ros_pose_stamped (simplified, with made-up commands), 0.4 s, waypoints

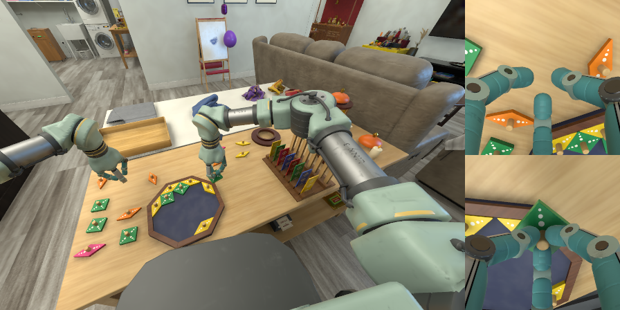R 537 -33 89, 0 0 -100, -84 -55 1, 7, tips 0 -11 146, 10 6 147, -11 6 146. L 591 325 91, 13 2 -99, 90 -41 11, 20, tips 0 18 146, 16 -9 147, -16 -9 147. Base. Head -12 43. Camera 108 -16 584, 71 -15 -68, -21 -98 0
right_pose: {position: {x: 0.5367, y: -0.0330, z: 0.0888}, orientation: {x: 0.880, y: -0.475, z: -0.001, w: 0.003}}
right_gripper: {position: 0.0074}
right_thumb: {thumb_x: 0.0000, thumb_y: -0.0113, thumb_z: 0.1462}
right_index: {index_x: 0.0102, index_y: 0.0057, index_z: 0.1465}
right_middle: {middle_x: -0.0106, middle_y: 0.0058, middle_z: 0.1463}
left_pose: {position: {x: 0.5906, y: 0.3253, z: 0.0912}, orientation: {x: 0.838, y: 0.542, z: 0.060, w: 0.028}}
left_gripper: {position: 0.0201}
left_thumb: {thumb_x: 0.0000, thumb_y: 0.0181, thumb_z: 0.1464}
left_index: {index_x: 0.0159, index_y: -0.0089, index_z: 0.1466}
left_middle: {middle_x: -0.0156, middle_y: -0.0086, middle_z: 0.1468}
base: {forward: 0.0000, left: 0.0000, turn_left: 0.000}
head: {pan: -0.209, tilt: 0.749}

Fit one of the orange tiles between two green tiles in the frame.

right_pose: {position: {x: 0.5258, y: 0.0481, z: 0.0952}, orientation: {x: 0.826, y: -0.563, z: 0.001, w: 0.000}}
right_gripper: {position: 0.0000}
right_thumb: {thumb_x: 0.0000, thumb_y: -0.0056, thumb_z: 0.1436}
right_index: {index_x: 0.0019, index_y: 0.0013, index_z: 0.1419}
right_middle: {middle_x: -0.0024, middle_y: 0.0014, middle_z: 0.1416}
left_pose: {position: {x: 0.6624, y: 0.4593, z: 0.0804}, orientation: {x: 0.843, y: 0.530, z: 0.084, w: 0.017}}
left_gripper: {position: 0.0197}
left_thumb: {thumb_x: 0.0000, thumb_y: 0.0179, thumb_z: 0.1464}
left_index: {index_x: 0.0158, index_y: -0.0089, index_z: 0.1466}
left_middle: {middle_x: -0.0154, middle_y: -0.0084, middle_z: 0.1468}
base: {forward: -0.0001, left: -0.0001, turn_left: 0.000}
